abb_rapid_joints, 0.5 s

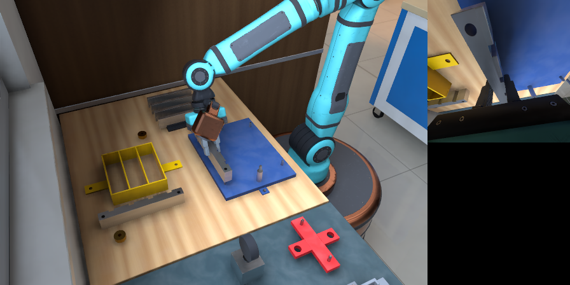R joints 22 -10 125 27 68 -103, 519 -87 61, 15 39 -91, -94 35 0, 24. Camera 1054 467 765, -53 -54 -66, -71 70 0
MoveAbsJ [22.4,-10.2,124.8,27.0,68.3,-102.8], vmax, fine, tool0;
g_MoveTo 23.9;

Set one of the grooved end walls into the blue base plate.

MoveAbsJ [22.6,-9.8,125.5,27.3,67.5,-103.5], vmax, fine, tool0;
g_MoveTo 0.0;
